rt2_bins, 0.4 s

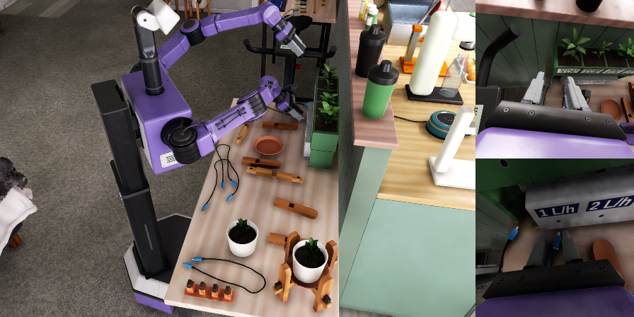R 686 -18 19, 62 -40 -68, -54 -84 0, 30. L 724 84 287, 51 -53 -68, -72 -69 0, 42. Base. Camera -194 -1201 1086, 32 66 -68, 90 -44 -1

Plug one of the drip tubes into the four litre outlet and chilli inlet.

0 128 128 128 128 128 128 238 128 128 128 128 128 128 141 128 128 128
